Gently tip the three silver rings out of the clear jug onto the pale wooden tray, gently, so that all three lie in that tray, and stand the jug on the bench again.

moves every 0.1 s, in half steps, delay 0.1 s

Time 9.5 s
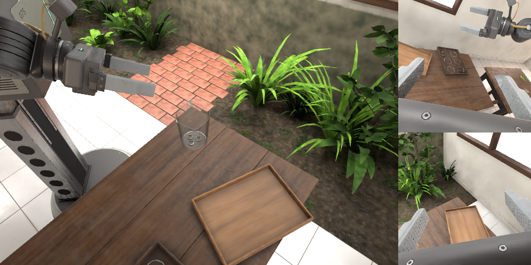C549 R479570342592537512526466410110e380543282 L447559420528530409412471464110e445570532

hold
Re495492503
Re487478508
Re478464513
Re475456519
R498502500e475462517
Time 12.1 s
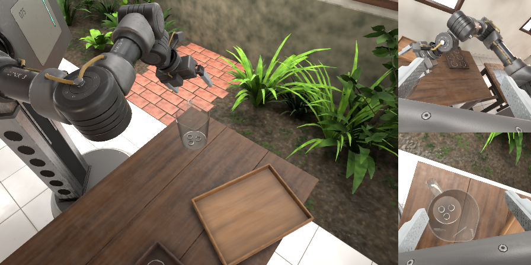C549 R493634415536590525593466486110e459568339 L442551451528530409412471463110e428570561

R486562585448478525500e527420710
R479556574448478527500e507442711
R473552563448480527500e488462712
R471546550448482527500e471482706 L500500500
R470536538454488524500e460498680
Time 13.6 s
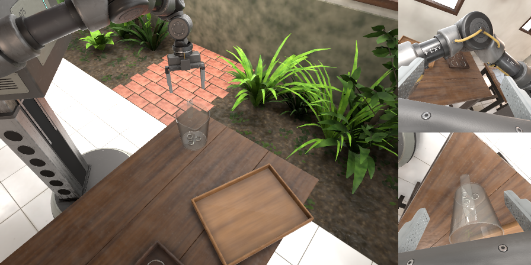C549 R486654431505596471598500518093e456559404 L441550452528529409412471464110e427570562

R509574467502502500460
R503570480500500500469
R501560490
R501550492
R501538494
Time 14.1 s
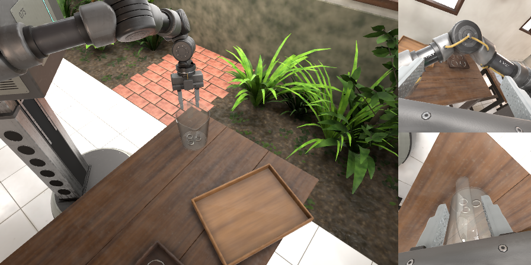C549 R488670425505596471598500517048e458570401 L441550452528529409412471464110e427570562

R499530494
hold
R500506498
hold
R500500500500500498460
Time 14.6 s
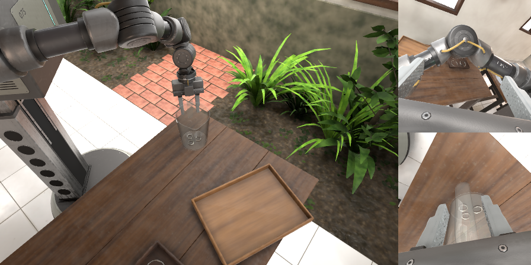C549 R487674425505596471598500518048e459572401 L441550452528529409412471464110e427570562

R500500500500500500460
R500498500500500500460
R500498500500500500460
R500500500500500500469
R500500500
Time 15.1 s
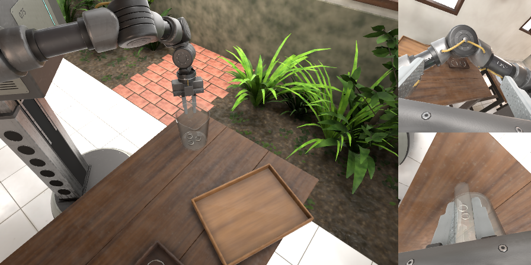C549 R488673425505596471598500517022e459572401 L441551452528529409412471464110e427570562

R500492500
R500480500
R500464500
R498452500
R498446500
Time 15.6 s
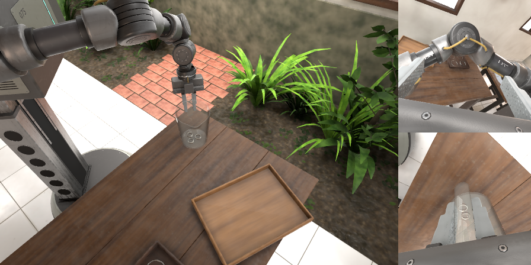C549 R488668425505596471598500517022e459568400 L442551452528529409412471464110e427570562

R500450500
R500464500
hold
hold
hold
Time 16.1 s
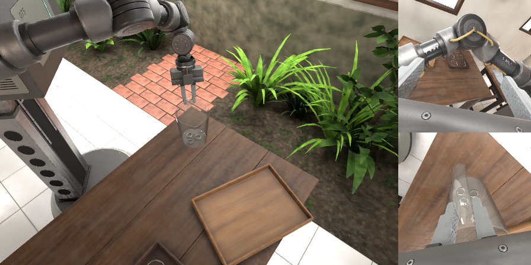C549 R488661425505596471598500517022e458563399 L441551452528529409412471464110e427570562

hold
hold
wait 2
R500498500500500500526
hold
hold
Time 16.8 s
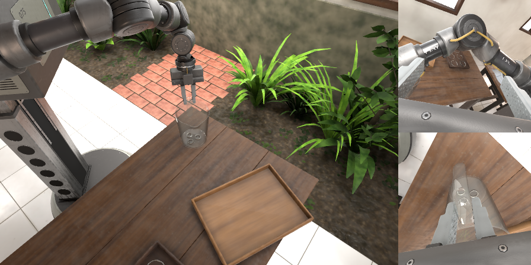C549 R488661425505596471598500517024e458563399 L442551452528529409412471464110e427570562

hold
hold
hold
R498504500
R497518510
R493536519500498500500
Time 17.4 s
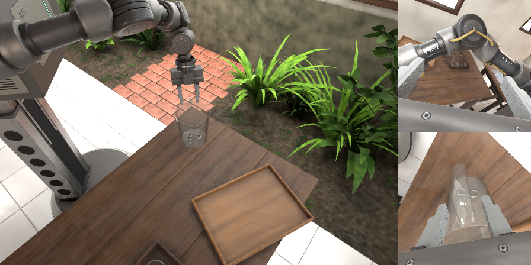C549 R487662425505596471598500517048e458564399 L441550452528529409412471464110e427570562

R493548519
R497552510
R500544502
R501536496
R501520496
